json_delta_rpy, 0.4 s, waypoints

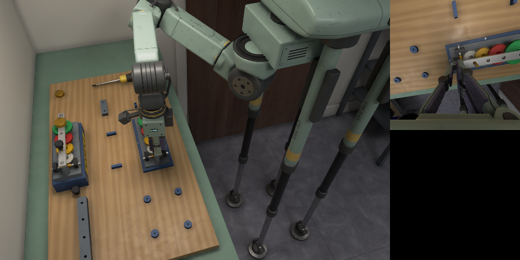R 545 97 94, 1 0 -100, -24 -97 0, 7. Base. Camera 634 658 791, -22 -63 -74, -95 33 1

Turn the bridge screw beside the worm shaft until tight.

{"arm": {"position": {"x": 4.0, "y": 4.7, "z": 0.0}, "rotation": {"roll": 0.5, "pitch": 0.1, "yaw": -52.7}, "grip": 0.00}, "base": {"forward": -0.4, "left": -0.4, "turn_left": 0.0}}
